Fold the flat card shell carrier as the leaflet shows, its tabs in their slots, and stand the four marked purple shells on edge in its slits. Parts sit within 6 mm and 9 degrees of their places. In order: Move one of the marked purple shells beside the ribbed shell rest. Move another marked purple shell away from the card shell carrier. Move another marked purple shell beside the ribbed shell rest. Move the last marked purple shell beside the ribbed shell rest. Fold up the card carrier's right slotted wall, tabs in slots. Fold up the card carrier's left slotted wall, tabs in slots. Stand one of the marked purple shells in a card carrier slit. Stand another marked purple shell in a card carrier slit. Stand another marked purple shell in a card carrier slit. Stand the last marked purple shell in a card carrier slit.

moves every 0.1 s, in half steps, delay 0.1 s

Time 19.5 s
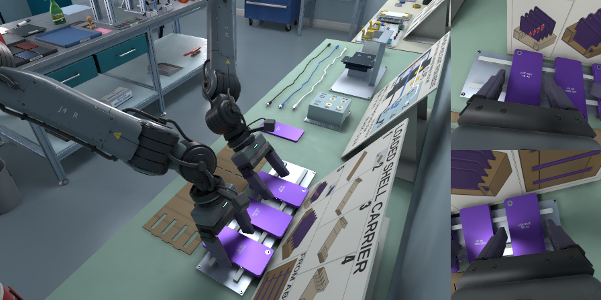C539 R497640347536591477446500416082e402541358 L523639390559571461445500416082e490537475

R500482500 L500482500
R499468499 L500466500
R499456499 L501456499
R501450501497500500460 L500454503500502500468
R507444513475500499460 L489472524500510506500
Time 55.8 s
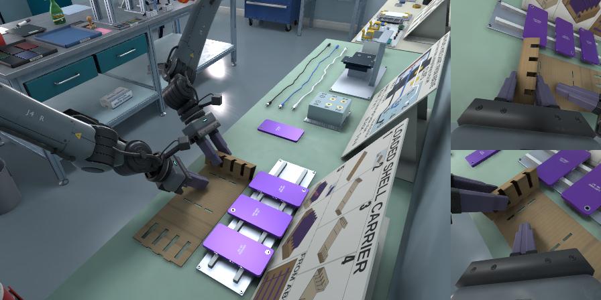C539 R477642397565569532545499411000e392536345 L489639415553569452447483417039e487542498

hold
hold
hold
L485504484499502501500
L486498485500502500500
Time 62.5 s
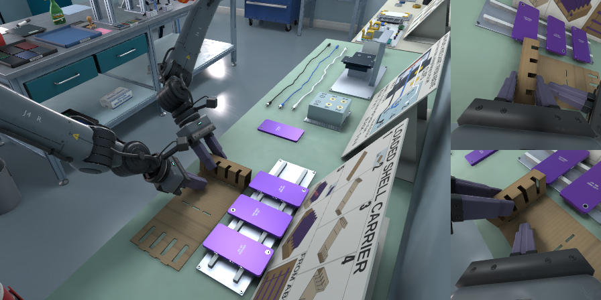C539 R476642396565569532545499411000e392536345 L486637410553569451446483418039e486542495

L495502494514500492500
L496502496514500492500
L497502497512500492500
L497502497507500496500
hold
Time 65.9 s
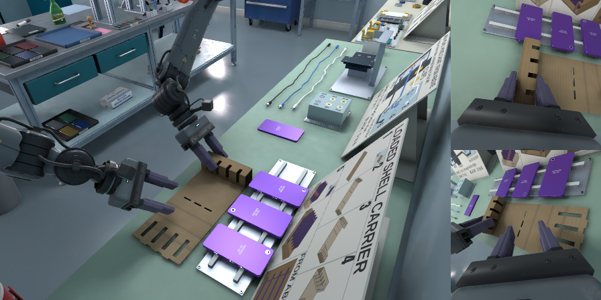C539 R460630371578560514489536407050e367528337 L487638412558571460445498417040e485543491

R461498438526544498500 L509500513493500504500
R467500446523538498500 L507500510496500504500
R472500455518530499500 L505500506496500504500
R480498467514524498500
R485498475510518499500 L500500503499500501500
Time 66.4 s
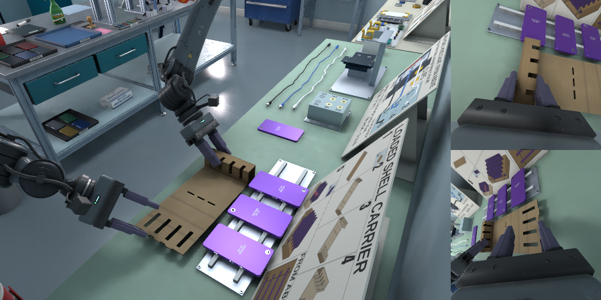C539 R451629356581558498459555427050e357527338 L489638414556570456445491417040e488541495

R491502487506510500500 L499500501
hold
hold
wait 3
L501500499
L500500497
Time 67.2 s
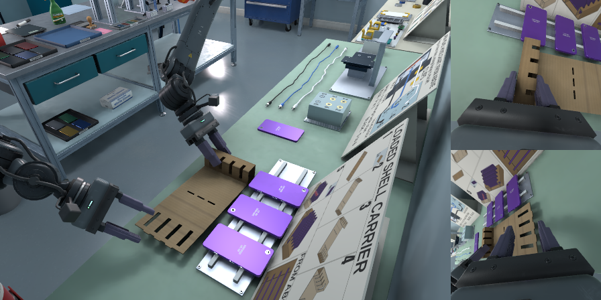C539 R450629354581558495455557432050e355527338 L489638415555571456445491417040e488541496

hold
hold
hold
R498510504504500496500
R497522508510502493500
R498530513514502492500
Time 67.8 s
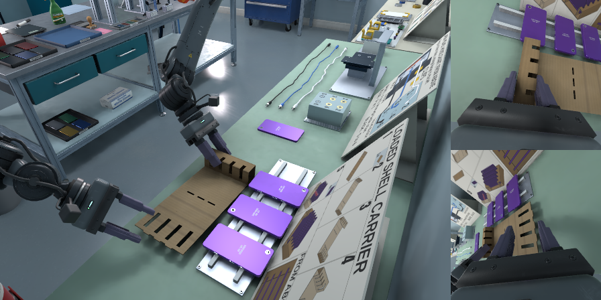C539 R450630354582557496456559432050e355527339 L489638414555571456445491417040e488541496

R504532513517502489500
R509524516513500491500
R513514520507500493500
R516504520504500496500
R515498522
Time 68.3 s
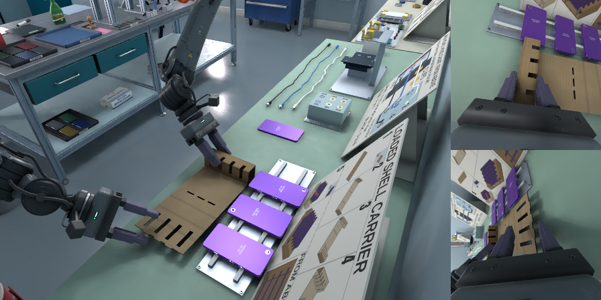C539 R451637358586550502460570441050e359534346 L489638414555571456445491417040e488541496

R511486515
R508476514 L499500499500500500500
R509470513499500501500 L497500497503500497500
R511468517497500503500 L497500494504500496500
R512468519490500507500e501484480 L497502494504500496500
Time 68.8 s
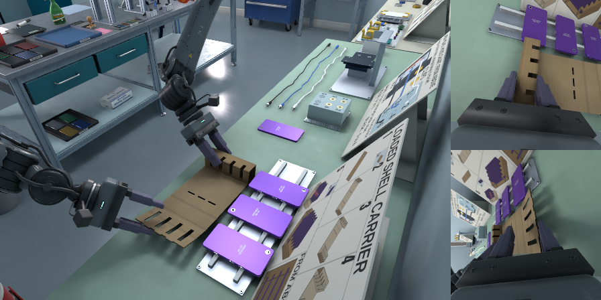C539 R454632362586550501460570441050e358533345 L489638415556571457445493417040e488542495

R513472520481500512500 L496502496507500496500
R516484520475500517500 L496502496507498496500
R513494520472498520500 L497502497507500496500
R509500516471498522500
R505500512472500520500
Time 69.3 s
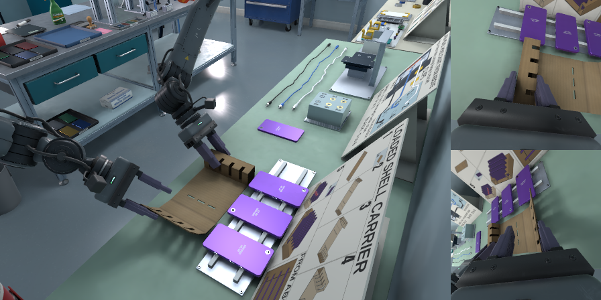C539 R457627367579560491452552429050e359531342 L489638414559571461445499416039e486542492

R504500507484500512500
hold
hold
R499500501500500500460
R499500501500500500460
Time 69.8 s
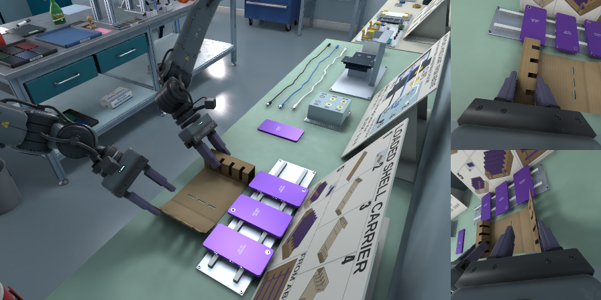C539 R458627368573566483448538423050e361533344 L489638414559571461445499417039e486542492

R499500501500500500460
hold
hold
R501500501500500500460
hold
hold
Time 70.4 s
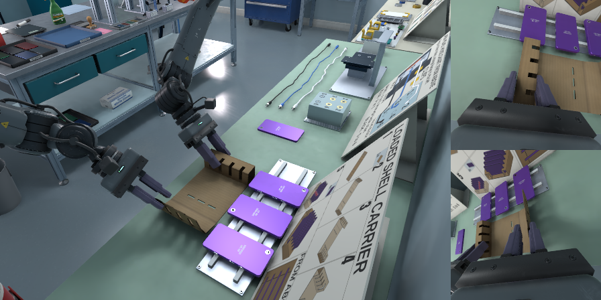C539 R458627368573566483448537423011e361533344 L489638414559571461445499417039e486542492

hold
hold
hold
hold
R518476522470500517500
R531454542441500536500e565546546
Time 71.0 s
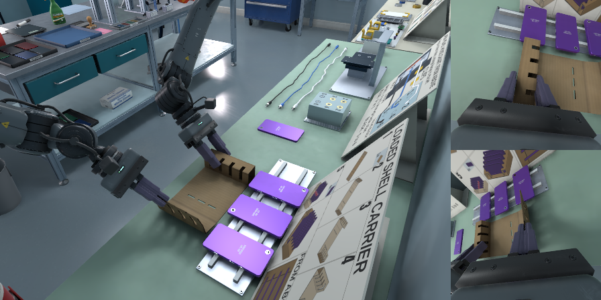C539 R458627368573566482448537423003e361533344 L489638414559571461445499417039e486542493

R535460549443502536500e593550559
R525478539459502527500e594542560
R515490522474500516500
R505498509486500508500
R497512497484500509500
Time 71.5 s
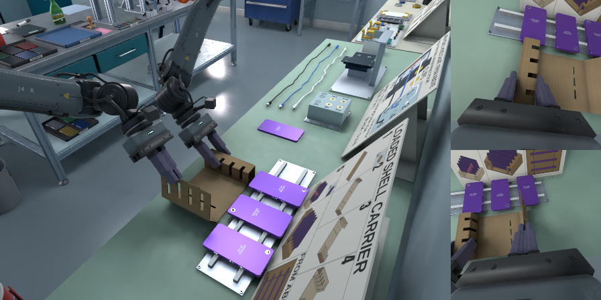C539 R464620377553570453445487418002e380543356 L489638414559570460445499417040e486542492

R495524491477500513500
R493532490474500516500
R491536487475500515500
R488534481474500516500
R484530477472500517500
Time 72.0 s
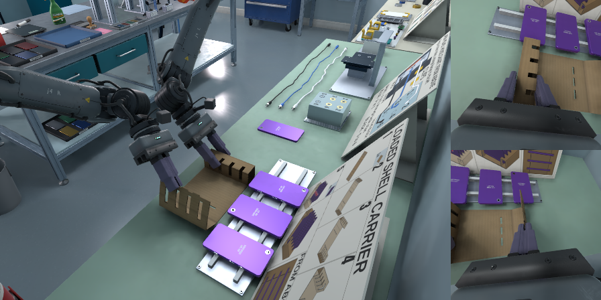C539 R463626376545566440448464422002e388547366 L489638414559571461445500417040e486542492

R483530472472500517500
R481530471475500515500e526506536
R487528480484500509500e520502522
R493522490491500505500e512500513
hold
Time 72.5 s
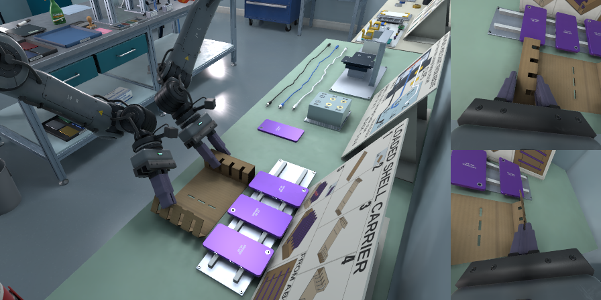C539 R459633369536557426455441433002e394549377 L489638414559571461445500417039e486542492

R500502500501500499500
R504484504512500492500e498494466
R507468510520500487500e498486442
R507464510523500484500e491484437
R504468507522500485540
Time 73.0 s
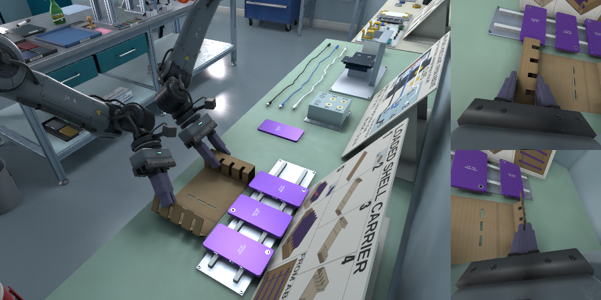C539 R460631370538560430453447429002e395547370 L489638414559571461445500417039e486542492

R503482503513500491540
R501494501504500496540
R501498501500500500540
R500500500499500501540
R500500500499500499540
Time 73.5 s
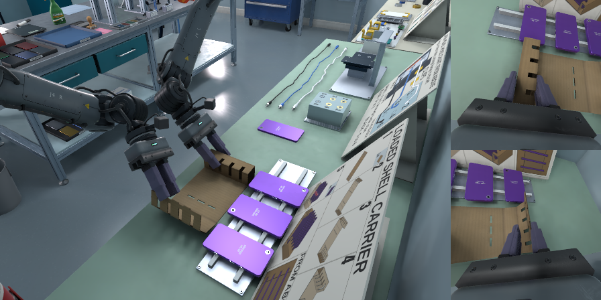C539 R460627371542565436449459424031e392545363 L489638413559571461445500417039e486542492

R500500500500500500540
R500500500500500500540
R501500499500500500540
R500502500500500500532
hold
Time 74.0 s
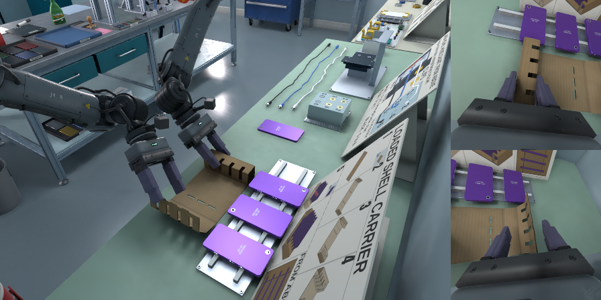C539 R460627371543564436449459424072e392545363 L489638413559571461445500417039e486542492

hold
hold
hold
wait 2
R505504506516500491500
R511510512535500479500 L501500501497500500500
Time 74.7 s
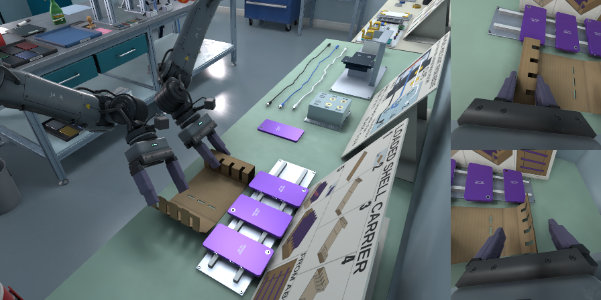C539 R460627371543564436449459424090e392545363 L489638413559571461445500417039e486542492

R505516506551498467500 L500500500494500503500
R501520504565498456500 L500500500
R501520504574500450500 L500500500496500504500
R504518510577500448500
R506514516571498453500
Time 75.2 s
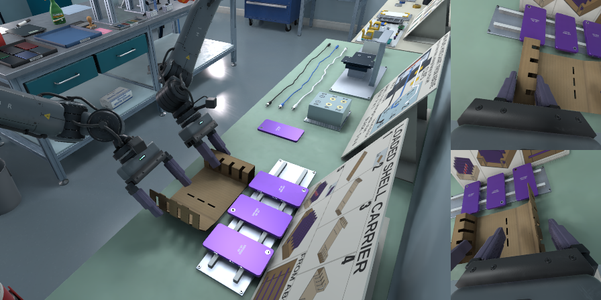C539 R462631373566569470445517418090e373539349 L489638414557571459445496417039e487542494

R506510516558496463500
R509502516541498473500
R511496520526500484500e505504506
R511488515513500491500
R508482506504500496500
